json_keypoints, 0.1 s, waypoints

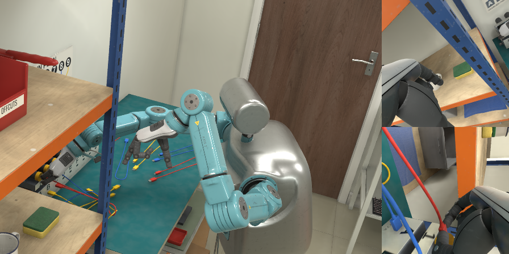R 792 -24 912, 62 -24 -74, 33 94 -3, 1, tips 17 35 106, 20 57 108, 7 45 63. L 475 299 1210, 0 0 -100, -100 0 0, 72, tips 15 12 123, 16 -105 124, 6 -44 74. Base. Camera 565 1471 1938, -14 -88 -46, -99 9 14
{"right": {"points": [716.8, 4.9, 1001.4, 788.0, -33.8, 912.3, 795.1, -13.5, 911.7], "thumb": [17.3, 34.6, 106.2], "index": [19.5, 56.9, 108.0], "middle": [6.6, 45.2, 62.7]}, "left": {"points": [474.8, 299.5, 1330.2, 429.0, 299.4, 1210.1, 520.9, 299.4, 1210.3], "thumb": [15.2, 12.3, 123.0], "index": [15.5, -105.4, 123.8], "middle": [6.1, -43.8, 74.3]}, "base": [0.0, 0.0, 0.000]}

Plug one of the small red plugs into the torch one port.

{"right": {"points": [714.9, -3.2, 1001.2, 789.2, -34.4, 911.7, 795.8, -15.6, 912.9], "thumb": [20.3, 53.5, 95.2], "index": [22.2, 39.0, 95.0], "middle": [6.7, 44.8, 62.3]}, "left": {"points": [475.3, 299.2, 1330.1, 429.2, 299.2, 1210.2, 521.2, 299.2, 1210.1], "thumb": [15.2, 12.0, 123.1], "index": [15.9, -105.7, 124.2], "middle": [6.1, -43.8, 74.2]}}
